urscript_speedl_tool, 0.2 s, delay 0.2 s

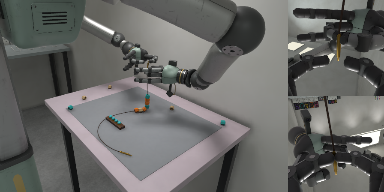R 17 283 857, -87 0 50, -50 -1 -87, 0, tips 0 -12 129, 23 79 144, 0 6 131, -23 83 143. L 18 250 858, 38 0 -93, 93 1 38, 20, tips 0 21 129, 23 -97 134, 0 -17 131, -23 -96 135. Base. Camera 487, 1 43 90, 100 -2 0

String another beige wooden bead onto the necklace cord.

speedl(in_tool([-0.001, -0.003, 0.009, 0.00, 0.00, 0.00]), a=5) # right
rq_move(255) # right
set_thumb([0.000, 0.000, 0.000]) # right
set_index([0.000, 0.000, 0.000]) # right
set_middle([0.000, 0.000, 0.000]) # right
set_ring([0.000, -0.012, 0.005]) # right
speedl(in_tool([0.032, -0.021, -0.177, 0.00, 0.21, -0.13]), a=5) # left
rq_move(188) # left
set_thumb([0.000, -0.005, 0.000]) # left
set_index([0.000, -0.004, -0.005]) # left
set_middle([0.000, 0.000, 0.000]) # left
set_ring([0.000, -0.007, -0.002]) # left
set_base([0.000, 0.000, 0.00])
